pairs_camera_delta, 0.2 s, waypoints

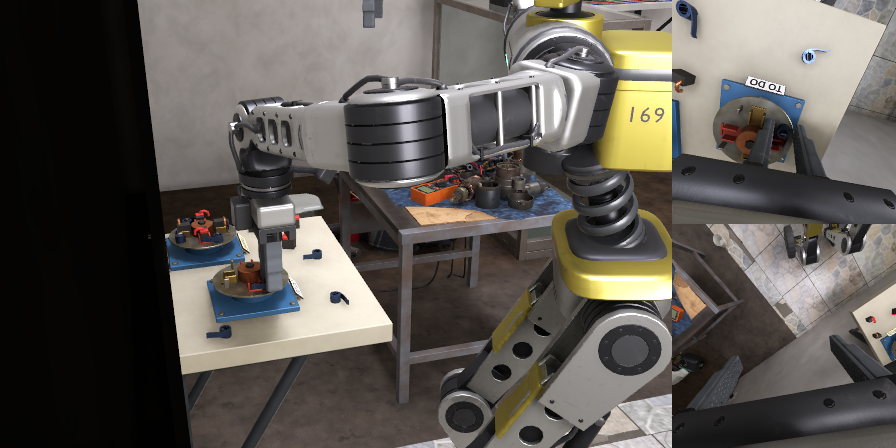R 68 -383 1404, 1 92 40, -17 39 -90, 110. L -86 69 1014, 1 92 39, 30 37 -88, 25. Base. Camera 511, -1 -92 -40

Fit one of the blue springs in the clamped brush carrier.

L: position x=+0 y=+0 z=+0 grip=+5 | base forward=+0 left=+0 turn_left=+0.0
